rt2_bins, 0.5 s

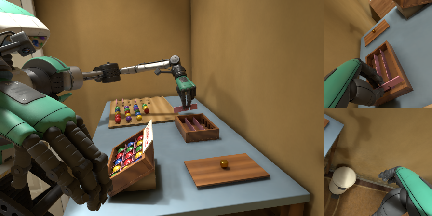R 520 -377 216, 0 0 -100, 100 0 0, 96, tips 15 -12 123, 21 106 124, 4 106 125, -13 107 122, -28 104 102. L 594 422 89, 10 -4 -99, -44 89 -8, 0, tips 15 -40 124, 24 -52 125, 6 -53 125, -10 -42 56, -22 -42 51. Base. Camera 700 -593 377, -20 94 -28, 98 19 -5

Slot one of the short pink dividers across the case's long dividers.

0 128 128 128 128 128 128 0 128 128 128 128 128 128 128 128 128 128 128 128 128 128 128 148 106 122 128 127 108 255 128 128 128 128 128 128 128 128 128 128 128 128 128 128 128 128 128 128
